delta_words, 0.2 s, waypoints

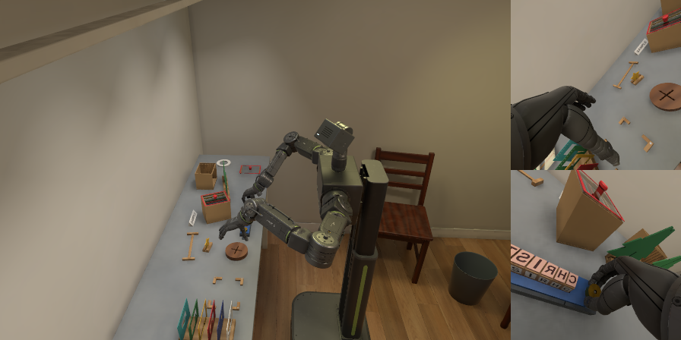R -58 1183 1642, 0 100 0, -93 0 36, 19, tips 13 24 104, 20 54 105, 5 57 105, -9 36 47, -18 35 43. L -101 951 1096, 0 100 0, 96 0 -29, 81, tips 13 10 103, 18 -89 104, 3 -90 105, -11 -90 102, -24 -88 86. Base. Camera 2079, -1 50 86, 100 2 0

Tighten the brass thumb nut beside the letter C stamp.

R right 1 away 1 cw 1 close 15t506515496i499494498m500491497r500500500l501499500 L away 1 B500500500
